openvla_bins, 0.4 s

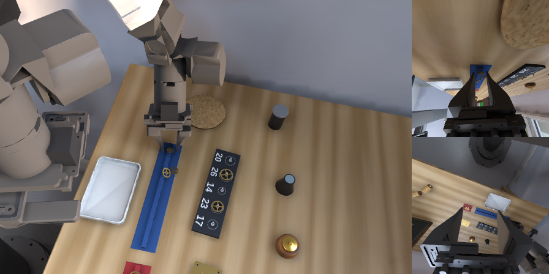R -227 66 426, -6 54 84, -8 -84 53, 75. L -72 18 720, -4 93 36, 100 1 9, 25. Camera 633, 9 -55 -83

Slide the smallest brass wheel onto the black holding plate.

128 128 128 128 128 128 255 128 128 128 128 128 128 46
